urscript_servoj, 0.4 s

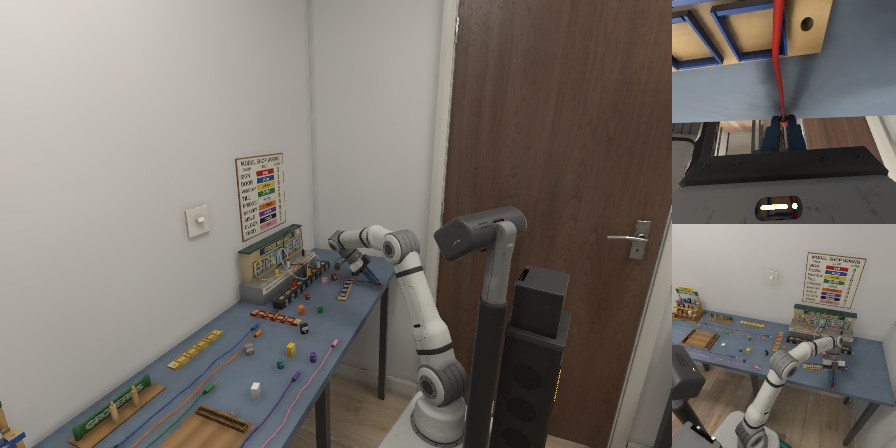R joints 21 24 84 -30 102 -43, 448 -263 21, -62 -29 -73, 41 -91 1, 11. Torso joints 148. Base. Camera -205 836 622, 59 -76 -27, -79 -61 -1
servoj([0.3605, 0.4236, 1.4735, -0.5242, 1.7884, -0.7468])
rq_move(230)
set_torso([0.148])
set_base([0.000, 0.000, 0.0000])

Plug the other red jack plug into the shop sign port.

servoj([0.3652, 0.3299, 1.3778, -0.4693, 1.7749, -0.7489])
rq_move(255)
